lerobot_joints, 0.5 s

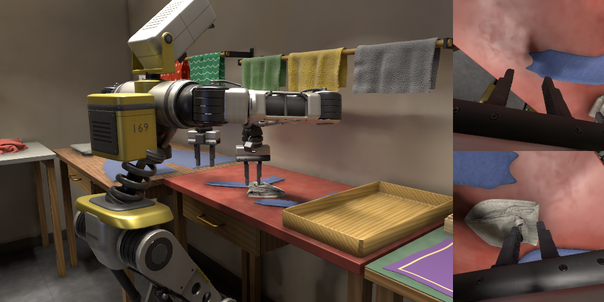R joints 87 38 -100 121 -98 81 41, 345 -109 806, 0 0 -100, -69 73 0, 26. L joints 84 39 -90 125 -96 90 -72, 333 108 842, 0 0 -100, 38 -92 0, 45. Torso joints 326. Base. Camera -580 -852 1130, 72 67 -18, 68 -73 -2
{"right_j1.pos": 87.0, "right_j2.pos": 37.8, "right_j3.pos": -100.2, "right_j4.pos": 121.2, "right_j5.pos": -98.4, "right_j6.pos": 81.1, "right_j7.pos": 40.8, "right_grip.pos": 24, "left_j1.pos": 84.2, "left_j2.pos": 39.1, "left_j3.pos": -90.0, "left_j4.pos": 125.0, "left_j5.pos": -96.0, "left_j6.pos": 89.6, "left_j7.pos": -71.5, "left_grip.pos": 41, "t1.pos": 325.8, "forward.pos": 0.0, "left.pos": 0.0, "turn_left.pos": 0.0}

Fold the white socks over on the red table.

{"right_j1.pos": 87.5, "right_j2.pos": 35.2, "right_j3.pos": -100.1, "right_j4.pos": 122.7, "right_j5.pos": -98.1, "right_j6.pos": 81.6, "right_j7.pos": 42.8, "right_grip.pos": 24, "left_j1.pos": 83.7, "left_j2.pos": 39.1, "left_j3.pos": -90.4, "left_j4.pos": 125.0, "left_j5.pos": -96.7, "left_j6.pos": 89.2, "left_j7.pos": -71.5, "left_grip.pos": 41, "t1.pos": 330.1, "forward.pos": 0.1, "left.pos": 0.0, "turn_left.pos": 0.0}
